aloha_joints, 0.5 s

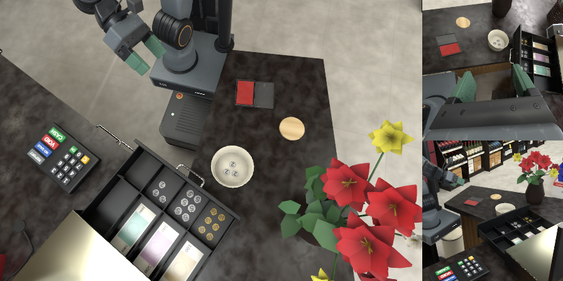R joints 18 -29 124 53 84 63, 324 71 301, 30 74 -60, 93 -10 35, 72. Torso joints 501. Camera 635 339 781, -28 -12 -95, -28 96 -4
[0.316, -0.510, 2.166, 0.932, 1.462, 1.091, 0.77, 0.501]

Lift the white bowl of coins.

[-0.155, -0.406, 2.230, 0.860, 0.989, 1.352, 0.65, 0.501]
